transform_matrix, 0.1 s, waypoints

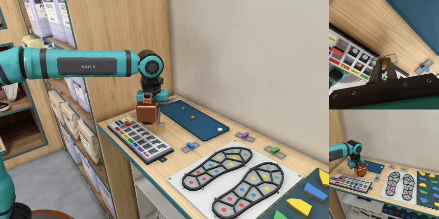R 659 -140 64, 0 0 -100, 83 -57 0, 13. Camera 327 -867 523, 41 79 -46, 87 -49 -7
matrix: 0.565 0.825 0.002 0.659 0.825 -0.565 -0.002 -0.140 0.000 0.003 -1.000 0.064; gripper: 0.013

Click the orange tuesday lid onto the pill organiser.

matrix: 0.223 0.975 0.002 0.620 0.975 -0.223 0.000 -0.098 0.000 0.002 -1.000 0.067; gripper: 0.000
